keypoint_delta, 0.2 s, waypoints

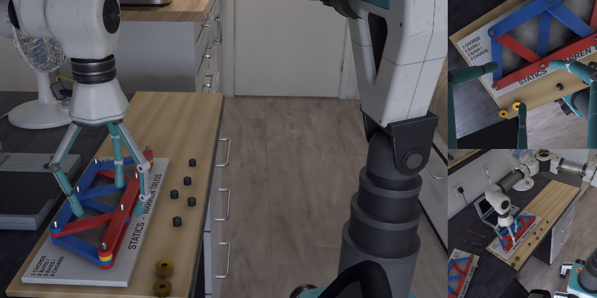R -180 412 652, 1 100 0, 87 -1 49, 94, tips 0 -51 199, 49 28 200, -45 26 199. Base. Camera 513, 0 44 90, 100 0 0

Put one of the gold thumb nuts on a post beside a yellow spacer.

R526500468527500495470500504t500512500i490494500m510494500 B500500500
